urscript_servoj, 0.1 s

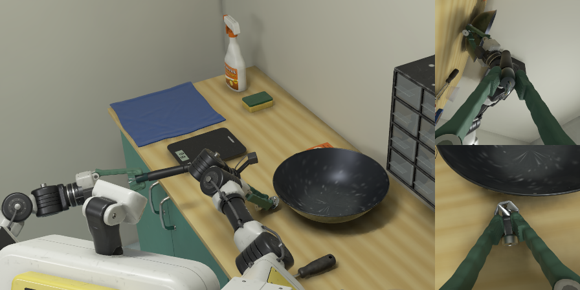R joints 97 -9 -51 49 -5 -97 -93, 825 -89 34, 48 -48 -74, -71 -70 -1, 12. L joints 54 36 -3 106 -49 12 159, 669 214 174, 54 -84 6, 23 21 95, 21. Torso joints 371. Camera -717 -575 1310, 77 31 -55, 33 -94 -7
servoj([1.6987, -0.1616, -0.8937, 0.8486, -0.0812, -1.6993, -1.6175]) # right
rq_move(231) # right
servoj([0.9391, 0.6349, -0.0504, 1.8418, -0.8469, 0.2167, 2.7664]) # left
rq_move(211) # left
set_torso([0.371])

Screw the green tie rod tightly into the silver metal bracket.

servoj([1.7151, -0.1775, -0.8732, 0.9283, -0.0961, -1.8061, -1.6177]) # right
rq_move(254) # right
servoj([0.9320, 0.6197, -0.0474, 1.8862, -0.8378, 0.1696, 2.7983]) # left
rq_move(254) # left
